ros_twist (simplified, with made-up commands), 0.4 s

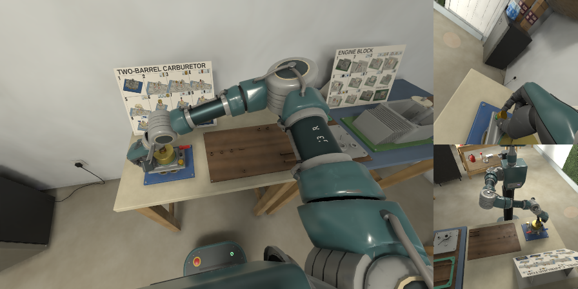R 432 187 75, 4 1 -100, 20 98 2, 5, tips 15 33 125, 16 60 126, 7 45 69, -10 41 62, -21 40 56. Base. Head -10 52. Camera 128 -14 543, 60 -11 -79, -17 -98 0

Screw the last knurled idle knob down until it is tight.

twist: {linear: {x: 0.000, y: 0.000, z: 0.000}, angular: {x: 0.00, y: 0.00, z: 0.00}}
gripper: {position: 0.011}
thumb: {thumb_x: -0.016, thumb_y: -0.038, thumb_z: 0.008}
index: {index_x: 0.002, index_y: 0.037, index_z: 0.008}
middle: {middle_x: 0.000, middle_y: 0.000, middle_z: 0.000}
ring: {ring_x: 0.000, ring_y: 0.000, ring_z: 0.000}
little: {little_x: 0.000, little_y: 0.000, little_z: 0.000}
cmd_vel: {linear: {x: 0.000, y: 0.000}, angular: {z: 0.000}}
head: {pan: 0.00, tilt: 0.00}
